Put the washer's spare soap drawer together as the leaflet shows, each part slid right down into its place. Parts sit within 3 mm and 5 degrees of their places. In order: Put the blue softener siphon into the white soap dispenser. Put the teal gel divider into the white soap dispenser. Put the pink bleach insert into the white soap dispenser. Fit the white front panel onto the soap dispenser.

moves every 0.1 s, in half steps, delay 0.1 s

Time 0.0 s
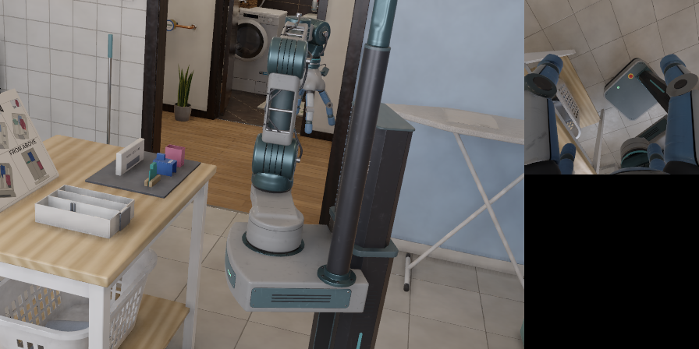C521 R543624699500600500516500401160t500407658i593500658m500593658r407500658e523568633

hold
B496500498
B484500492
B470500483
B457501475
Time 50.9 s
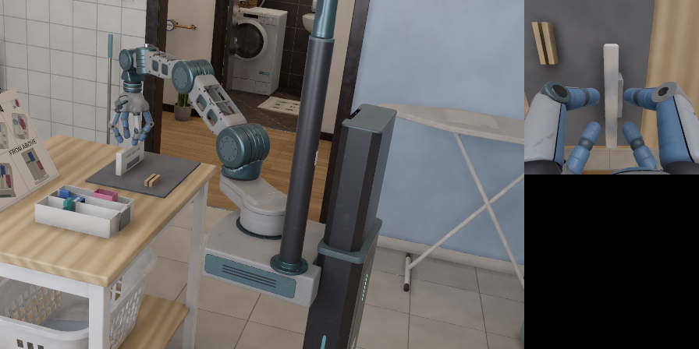C521 R408668739500600500448500586050t500466657i535500657m500535657r465500657e461599690

R502524500
R502526500e507508508
R500524500
R502520500
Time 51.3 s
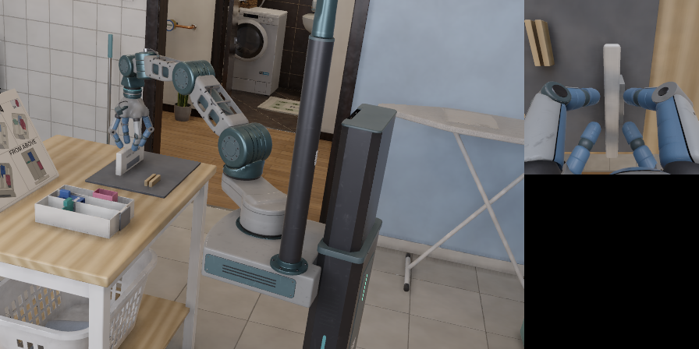C521 R408673739500600500448500586050t500466657i535500657m500535657r465500657e461600690

R498510500
hold
hold
Rt500504500i495500500m500495500r504500500
hold
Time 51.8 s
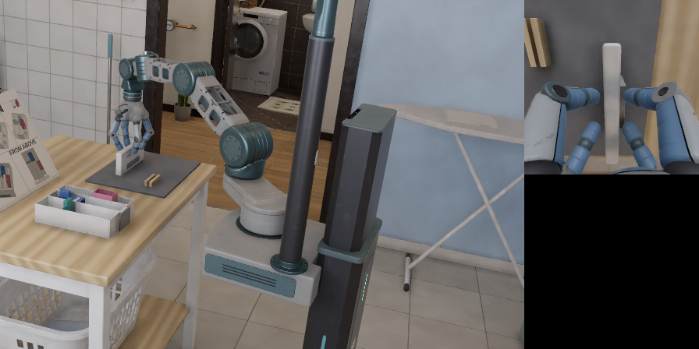C521 R408675739500600500448500586050t500466657i535500657m500535657r465500657e461601691

Rt500504500i495500500r504500500
Rt500504500i495500500m500495500r504500500
Rt500504500i495500500m500496500r504500500
Rt500504500i495500500m500496500r504500500
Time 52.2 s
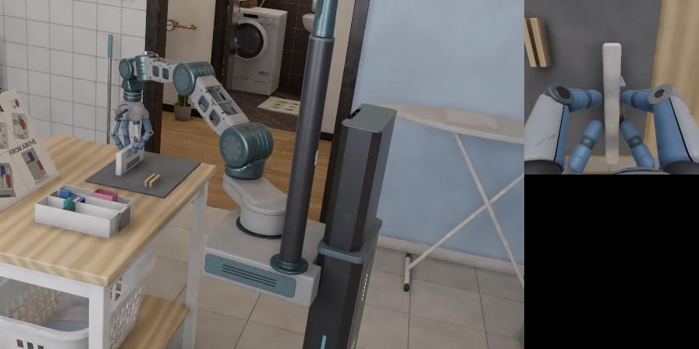C521 R408675739500600500448500586041t500470657i529500657m500530657r469500657e461601691

Rt500504500i495500500m500495500r504500500
Rt500505500i495500500r504500500
Rt500499500i500500499m500495500r504500500
Rt500501499i497500498m500498499r501500499
Rt500504498i492500497m500493497r505500498
Rt500508497i489500496m500491496r508500496
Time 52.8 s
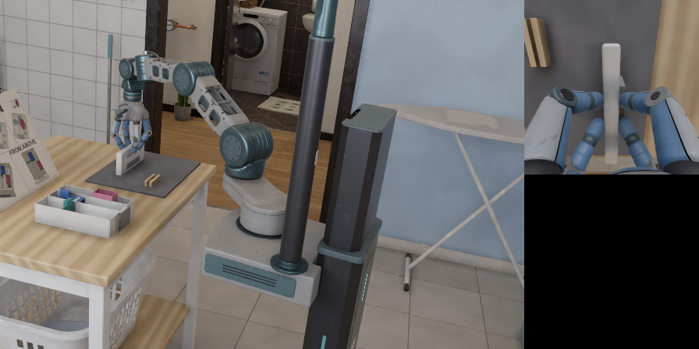C521 R408675739500600500448500586032t500474657i525500657m500525658r474500657e461601691

hold
Rt500506498
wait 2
R501484494
R503468484
R509458457
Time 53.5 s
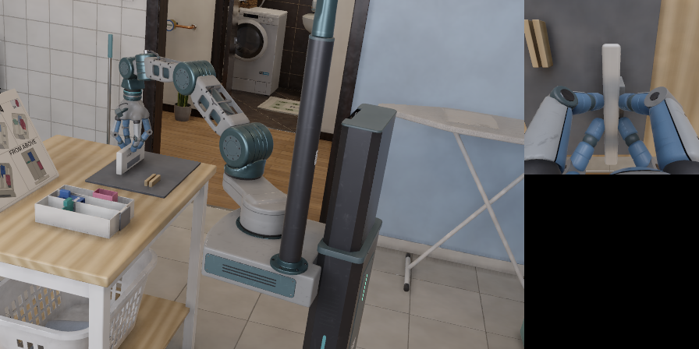C521 R408673738500600500448500586030t500475657i524500657m500524657r475500657e462600691

R514458429
R518462410
R520468400
R521474396
